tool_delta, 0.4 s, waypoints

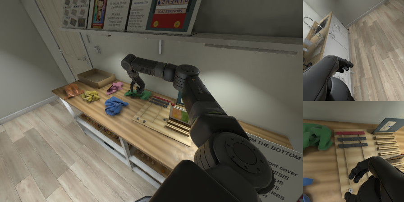R -116 394 603, -42 91 0, 85 39 36, 28, tips 15 26 124, 23 68 125, 7 68 125, -10 40 66, -21 39 60. L -473 279 -139, 0 100 0, 96 0 -29, 96, tips 15 12 123, 21 -106 124, 4 -106 125, -13 -107 122, -28 -104 102. Base. Head -43 39. Camera 622, 0 62 78, 100 0 0

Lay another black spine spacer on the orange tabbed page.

R514630532480483460501t500500500i500500500m500500500r500500500l500500500 L500500500 B500500500 E501500
